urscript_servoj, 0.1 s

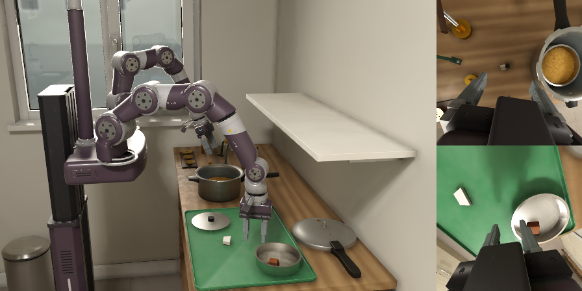R joints 24 52 22 75 -1 31 -92, 480 -377 939, 0 -1 -100, 93 -37 0, 44. L joints 29 10 61 80 53 22 -98, 447 328 1011, 36 -14 -92, -36 -93 0, 94. Torso joints 842. Base. Camera 174 -1520 1601, 16 94 -29, 99 -16 0
servoj([0.4208, 0.9001, 0.3840, 1.3050, -0.0092, 0.5464, -1.6043]) # right
rq_move(135) # right
servoj([0.5071, 0.1811, 1.0621, 1.4024, 0.9191, 0.3777, -1.7182]) # left
rq_move(1) # left
set_torso([0.842])
set_base([0.000, 0.000, 0.0000])

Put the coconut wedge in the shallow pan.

servoj([0.3535, 0.7807, 0.4760, 1.4682, 0.0049, 0.4158, -1.6016]) # right
servoj([0.5076, 0.1802, 1.0633, 1.4018, 0.9207, 0.3785, -1.7200]) # left
set_base([0.000, 0.000, 0.0001])
